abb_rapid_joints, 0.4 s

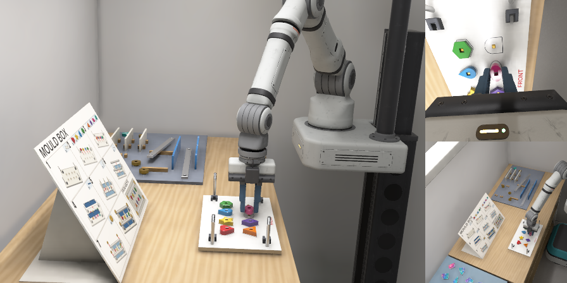R joints -60 48 97 0 36 -30, 344 491 35, 0 0 -100, -100 0 0, 22. Torso joints 586. Base. Camera 431 1720 537, 1 -96 -27, -100 -2 4
MoveAbsJ [-59.9,47.8,96.6,0.1,35.7,-30.0], vmax, fine, tool0;
g_MoveTo 22.0;
Set_torso [586.1];
Set_base [0.0,0.0,0.0];

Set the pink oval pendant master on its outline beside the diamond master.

MoveAbsJ [-59.9,48.8,96.5,0.1,34.8,-30.0], vmax, fine, tool0;
g_MoveTo 0.4;
Set_base [0.2,0.0,0.0];
